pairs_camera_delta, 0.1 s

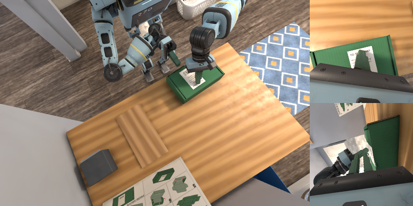R 112 -197 689, 51 83 -23, 8 22 97, 12. L 208 -106 676, 15 67 73, -98 17 4, 0. Base. Camera 1581, -8 -26 -96

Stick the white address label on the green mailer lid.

R: position x=-32 y=+33 z=-19 rotation rx=+0.8 ry=-0.8 rz=+0.1 grip=+8 | L: position x=-9 y=-16 z=-12 rotation rx=+0.1 ry=+0.0 rz=+0.0 | base forward=+0 left=+0 turn_left=+0.0
